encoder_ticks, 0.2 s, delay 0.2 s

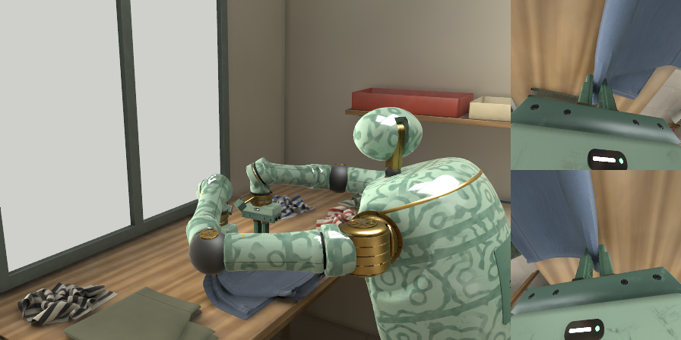R joints 107 16 -77 86 129 -127 24, 589 -45 80, -1 0 -100, 100 1 -1, 12. L joints 108 35 -78 96 132 -125 14, 591 167 80, -2 0 -100, -100 -1 2, 12. Torso joints 103. Base. Camera -233 1222 685, 54 -81 -25, -83 -55 -1
3264,2229,1175,3030,3517,605,2316,12,3272,2449,1163,3137,3546,627,2212,12,103,0,0,2048

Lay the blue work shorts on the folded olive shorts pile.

3276,2235,1174,3046,3527,606,2329,7,3287,2454,1160,3152,3556,624,2226,6,103,0,0,2048
